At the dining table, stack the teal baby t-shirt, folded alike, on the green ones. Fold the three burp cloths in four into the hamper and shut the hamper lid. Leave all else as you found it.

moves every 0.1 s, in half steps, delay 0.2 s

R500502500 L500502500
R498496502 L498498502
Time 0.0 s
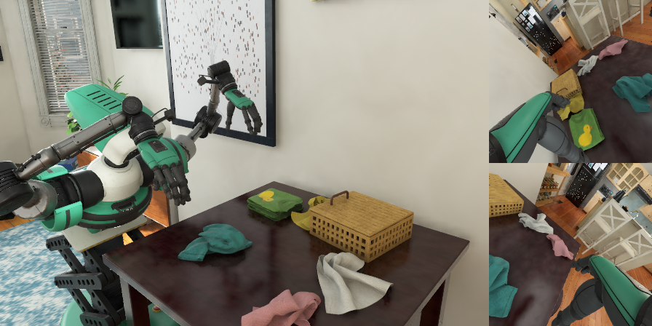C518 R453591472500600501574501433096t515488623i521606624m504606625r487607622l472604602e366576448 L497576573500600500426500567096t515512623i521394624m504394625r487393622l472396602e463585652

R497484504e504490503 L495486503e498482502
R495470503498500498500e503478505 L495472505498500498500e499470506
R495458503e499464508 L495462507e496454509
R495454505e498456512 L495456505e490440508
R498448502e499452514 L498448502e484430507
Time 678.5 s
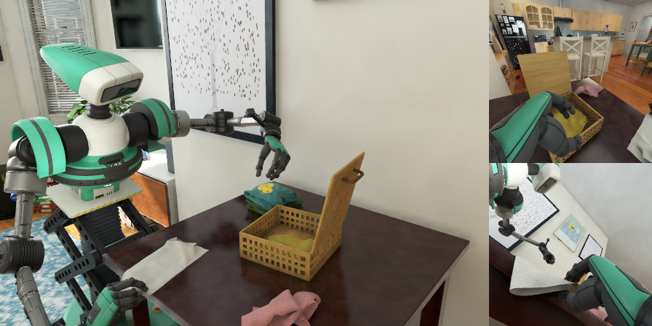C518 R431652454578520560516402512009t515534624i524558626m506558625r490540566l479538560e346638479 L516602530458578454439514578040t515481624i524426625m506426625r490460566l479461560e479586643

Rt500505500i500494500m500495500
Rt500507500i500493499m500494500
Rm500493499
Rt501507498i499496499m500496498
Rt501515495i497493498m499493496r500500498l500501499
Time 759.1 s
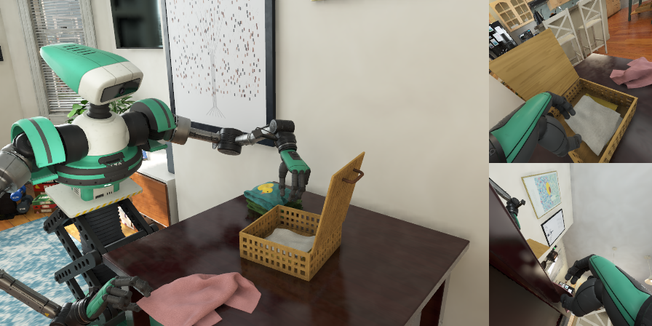C518 R436651448597521487520402497025t515527624i523567625m506567625r490540565l479539559e325608457 L532615519483597484452505587036t515479624i524428625m507428625r490460566l478461560e487600615

R500506502500504502500t500504500i500496500m500496500
R500506502502504502500i500496500m500496500
R500504502502506502500t500504500i500496500m500496500
R500504502t500504500i500496500m500495500
R500506502500504502500t500504500i500496500m500495500
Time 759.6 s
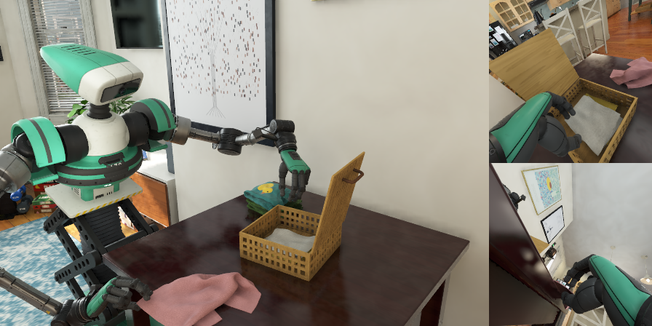C518 R435652448596522483522403497015t515531624i523562625m506561625r490540566l478539560e325608456 L532615519483597484452505587036t515479624i524428625m507428625r490460566l478461560e487600615

R500506502500504500500t500504500i500496500m500495500
R500504500500502500500t500504500i500495500m500495500
Rt499504500i500495500m500495500
Rt499504500i500495500m500495500
Rt500505500i500495500m500495500
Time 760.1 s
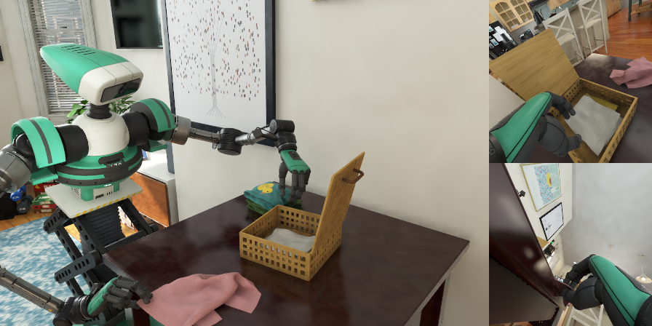C518 R435653448595524479523403495002t516537624i524555625m506553625r490540566l478539560e324609457 L532615519483597484452505587036t515479624i524428625m507428625r490460566l478461560e487600615

Rt500507500i500495499
Rm500497498
Rt500512496i498495498m499493496r500500499l500500499
Rt501519493i497491497m498489495r500500497l501500497
Rt501522491i496489496m498487494
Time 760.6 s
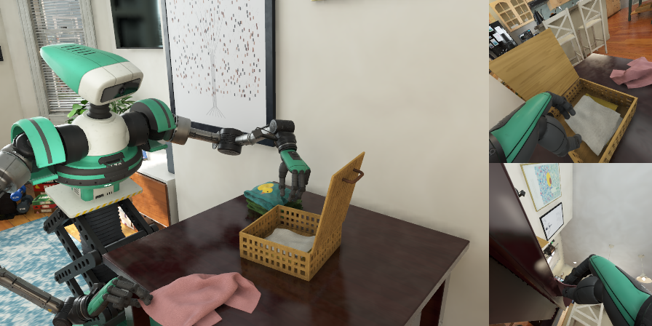C518 R435653448595524479523403495000t515538626i525551626m507551627r490540566l478539560e324608457 L532615519483597484452505587036t515479624i524428625m507428625r490460566l478461560e487600615

Rr500500497l501501497
Rr500500497l501500497
Rr500500497l500500498
Rr500500497l500500498
Rr500500497l500500498e489504506
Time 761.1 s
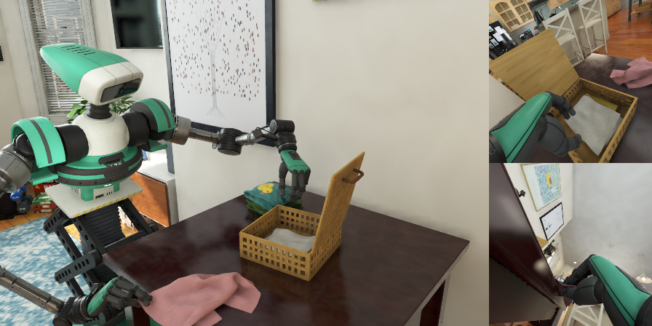C518 R435653448595524479523403495000t515539626i523549625m506548626r490540562l479540556e324608457 L532615519483597484452505587036t515479624i524428625m507428625r490460566l478461560e487600615

Rl500501498e479514515
Rr500501498l500501498e476520520
R500502502e476522522
Rr500501499l500501498e478522522
Rr500501499e479524525
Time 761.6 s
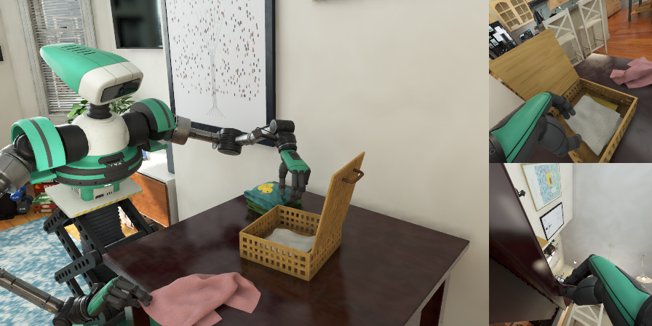C518 R435653448595524479523403495000t515539626i523549625m506548626r490540558l479540553e321612460 L532615519483597484452505587036t515479624i524428625m507428625r490460566l478461560e487600615

Rl500501499e479524527
Rr499501499e481526529
Rr499501499e482528531
R502502502r499502499e486528532
Re488528534
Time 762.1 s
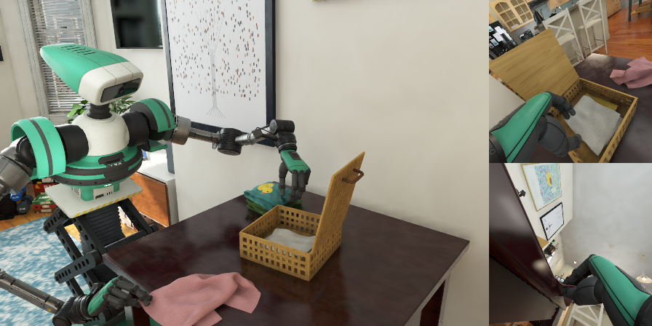C518 R435653448595524479524403495000t515539626i523549625m506548626r490541557l478542551e316619467 L532615519483597484452505587036t515479624i524428625m507428625r490460566l478461560e487600615

Re489530537
R500502500e491530539
Re493530541
Re497530542
Re498530542
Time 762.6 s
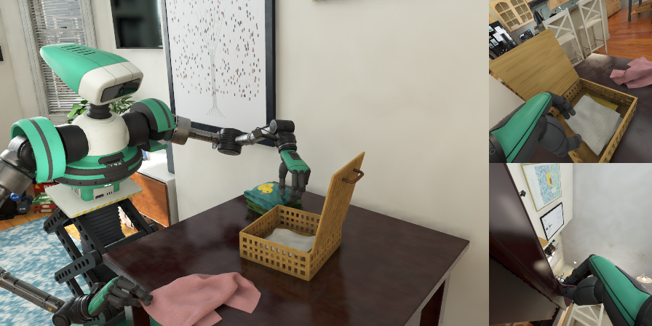C518 R435653448595524479524403495000t515539626i523549625m506548626r489543556l478542551e313628477 L532615519483597484452505587036t515479624i524428625m507428625r490460566l478461560e487600615

Re502528543
Re506528544
Re508526544
R500500500e507522538
R500490500501500504500e496508520 L500500500498500502500
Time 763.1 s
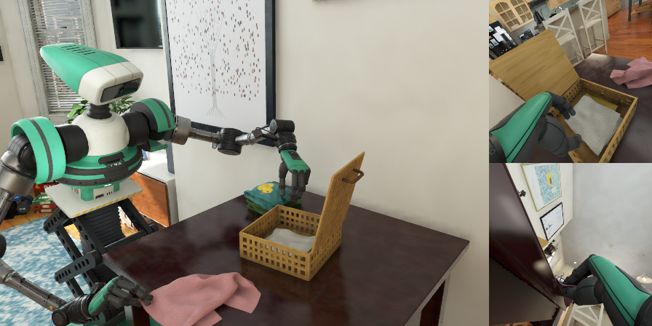C518 R435652448595524478524403495000t515539626i523549625m506548626r489543556l478542551e314636489 L532615519483597484452505587036t515479624i524428625m507428625r490460566l478461560e487600615

R500480500503500509500 L498498502498498502500
R498472500504500513500 L496498501497496504500
R498464500505500517500 L496496501495496505500
R500458500504502521500 L494496501493496505500
R502454500506502523500 L491496503493496505500
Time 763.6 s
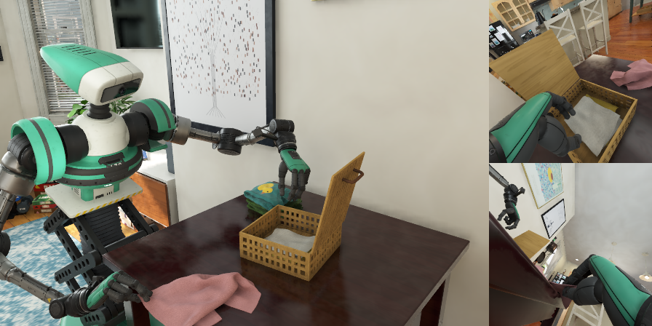C518 R435650448593529479528404494000t515539626i523549625m506548626r489543556l478542551e312637493 L532615519482597483451506587036t515479624i524428625m507428625r490460566l478461560e487600615

R502452500506504521500 L491496503493496507500
R502452502506506521500 L490496500493496507500
R505454505506508521500 L486496498490494508500
R507452507509508520500 L484494497488492510500
R510452510509510520500 L480496498488494510500
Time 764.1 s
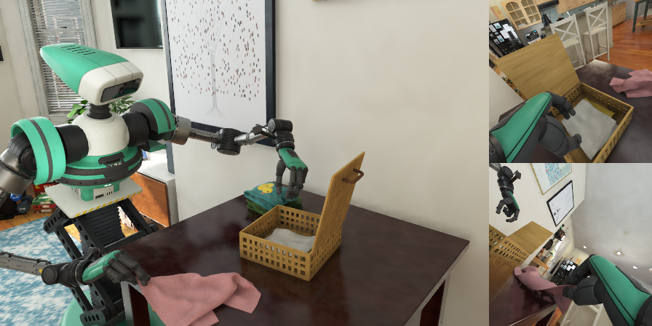C518 R435638448585548479546412488000t515539626i523550625m506548626r489543556l478542551e305630488 L530613519477594476447509584036t515479624i524428625m507428625r490460566l478461560e486601618

R514452513507510519500 L476496496490494508500
R516452513507510519500 L475498493490492508500
R516454513506510521500 L475496493488492510500
R518454515508510522500m499490494 L474496495488494510500
R518454515508510522500 L474498495490494510500
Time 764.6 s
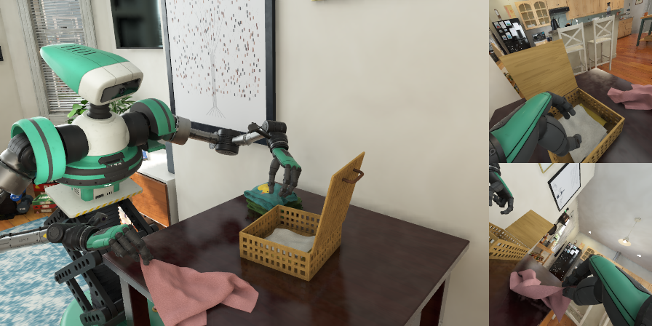C518 R438623451571566476562425476000t515539626i523550626m506548626r489543556l478542551e308628482 L523611517471589464440512579036t515479624i524428625m507428625r490460566l478461560e484602623

R518456515506510521500 L477498494490492510500
R518456515507512519500 L477498494488492510500
R518456515507512518500 L476500496488494508500
R516456515507514518500 L478500498490496508500
R514458515506518513500 L480500498490494508500
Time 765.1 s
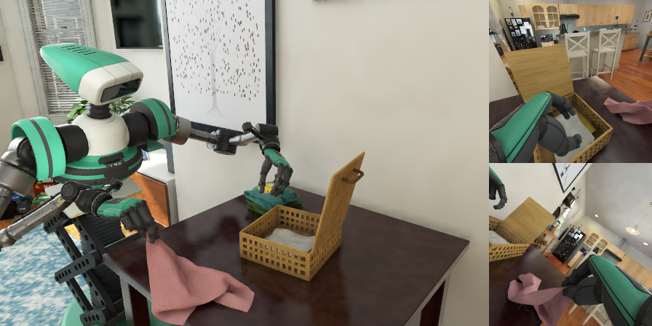C518 R443611455554580475572441465000t515539625i524550626m506548626r489543556l478542551e324627471 L517609515466582453433515573036t515479624i524428625m507428625r490460566l478461560e482604628

R514458515503522509500 L482502497490494508500
R516458515501524506500e589476479 L482502497493496507500
R516458513503524507500e586462475 L482502497493496507500
R514458513503524507500e587460481 L482500497491494506500
R516460515501522506500 L482502497491494506500
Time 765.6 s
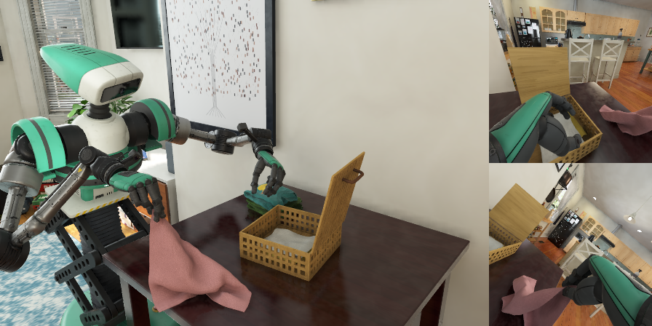C518 R447599459540587470571450450000t516539625i524550626m506548626r489543556l478542551e347624464 L511609514463575444429516568036t515479624i524428625m507428625r490460566l478461560e479605632

R515458517501522504500 L484500497493496507500
R516460515503524505500 L484502497492496509500e496494511
R516462515503522507500e573446499 L484502497493494507500
R517464519501518506500e537394462 L484502499493496507500
R515466517501516504500e501336435 L486502499493496507500
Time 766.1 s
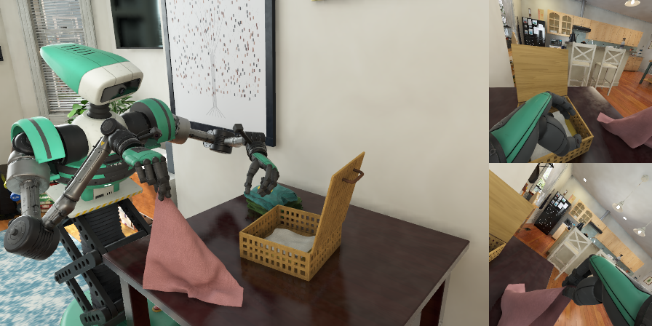C518 R451587462528589465560455434000t516540625i524551626m506547626r489543556l478542551e369614462 L507608512461567437424516564036t515479624i524428625m507428625r490460566l478461560e478605635

R509468508503520505500e489320449 L488502498493496505500
R507470505505522505500e495334481 L488502498493496505500
R510464510505522505500e505350505 L486500499493496507500
R514460513503522505500e510364522 L486504499493494507500
R516458515503522505500e520378538 L486502498491494506500
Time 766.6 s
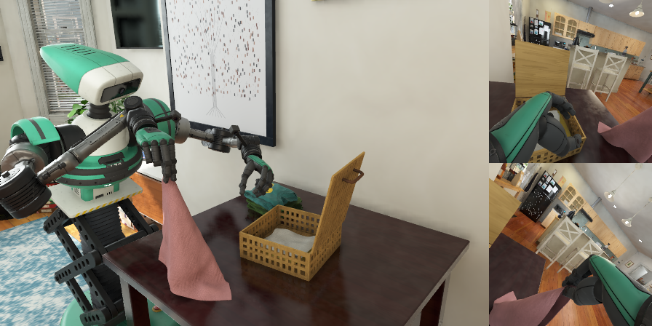C518 R454579466518591462551458425000t516540625i524551626m506547626r489543556l478542551e373576452 L503608511461562432421516560036t515479624i524428625m507428625r490460566l478461560e476605638

R518456515503522505500e520396546 L486502498491494506500
R516458515503522505500t501521492e523410553 L486504499493496507500
R515460517503522505500e522420557 L488500500493496507500
R513466517503520505500e522430559 L488502500493496507500
R514470513501518504500e519446554 L490504498493496505500
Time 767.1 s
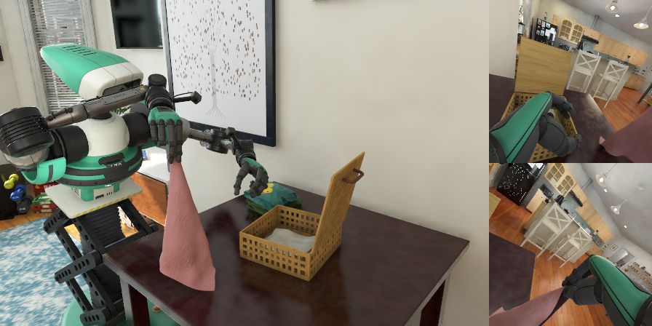C518 R458567470504593462534463413000t516540625i524551626m506547626r489543556l478542551e378546462 L499608511461553425417515554036t515479624i524428625m507428625r490460566l478461560e474606640

R510476510502514502500e517462544 L494504499495496503500
R507484507502510502500e510474532 L496504499497498504500
L496500499498498502500
hold
L500502500500500500500
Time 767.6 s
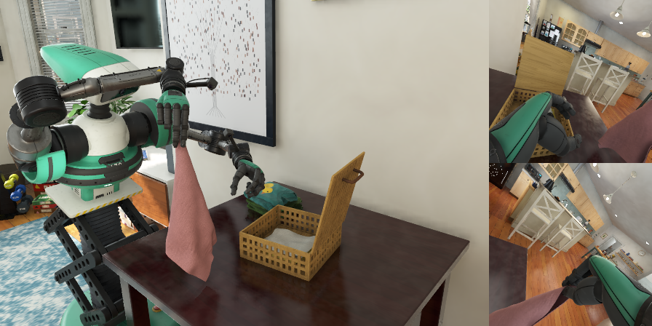C518 R461559473494593464521466408000t516540625i524551626m506546626r489543556l478542551e382533475 L497608510461547421415514550036t515479624i524428625m507428625r490460566l478461560e472608641

R500502500
hold
hold
hold
hold
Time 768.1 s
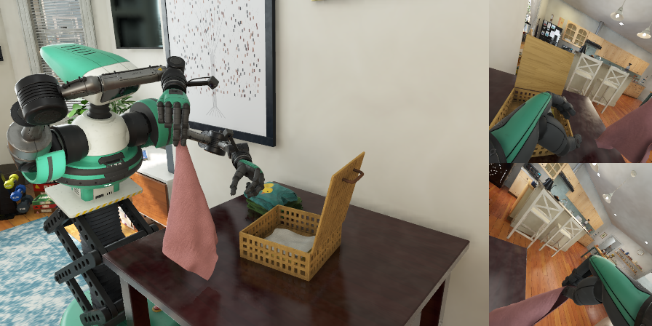C518 R461559473494593464521466408000t516540625i524551626m506546626r489543556l478542551e383533475 L497608510461547421414514550036t515479624i524428625m507428625r490460566l478461560e472608641

hold
hold
hold
hold
hold
